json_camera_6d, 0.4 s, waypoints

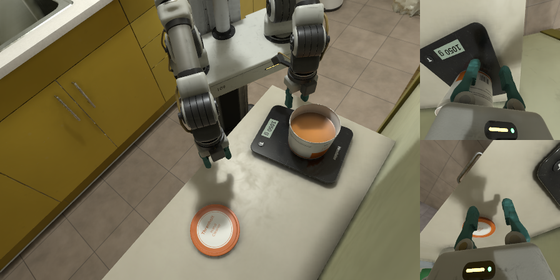R 19 47 669, 20 55 81, 91 -41 5, 42. L 249 -116 729, 15 54 83, 91 -39 9, 35. Camera 674, -15 -52 -84
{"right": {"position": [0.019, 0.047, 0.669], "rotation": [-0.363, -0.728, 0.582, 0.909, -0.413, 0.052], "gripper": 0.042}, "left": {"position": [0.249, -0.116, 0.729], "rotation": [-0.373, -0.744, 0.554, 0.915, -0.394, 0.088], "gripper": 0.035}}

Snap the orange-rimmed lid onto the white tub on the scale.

{"right": {"position": [-0.001, 0.099, 0.645], "rotation": [-0.332, -0.675, 0.658, 0.899, -0.438, 0.004], "gripper": 0.042}, "left": {"position": [0.165, -0.060, 0.715], "rotation": [-0.334, -0.709, 0.621, 0.934, -0.337, 0.117], "gripper": 0.027}}
